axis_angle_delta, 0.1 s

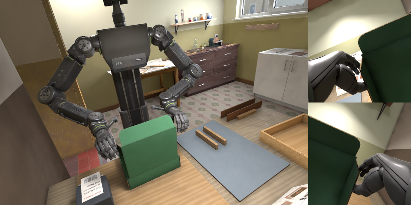R 545 -196 1024, 64 32 -70, 76 -15 63, 27, tips 11 20 104, 17 59 105, 3 60 105, -11 60 103, -23 62 92. L 535 64 1023, 66 -28 -70, -75 -20 -63, 27, tips 12 -20 104, 18 -60 105, 3 -59 105, -11 -60 102, -23 -62 92. Base. Camera 1050 -178 1442, -86 27 -43, 35 93 -13

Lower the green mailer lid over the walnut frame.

right position: -0.9 0.9 -0.9; rotation: 0.66 -0.31 -0.69 2.2; gripper: 2.9; thumb: 0.4 -0.2 0.0; index: 0.0 0.0 0.0; middle: 0.0 0.0 0.0; ring: 0.0 0.0 0.0; little: 0.0 0.1 0.0
left position: -0.8 -0.9 -0.7; rotation: -0.52 -0.55 0.65 2.3; gripper: 2.8; thumb: 0.3 0.2 0.0; index: 0.0 0.0 0.0; middle: 0.0 0.0 0.0; ring: 0.0 0.0 0.0; little: 0.0 0.0 0.0
base: 0.0 0.0 0.0
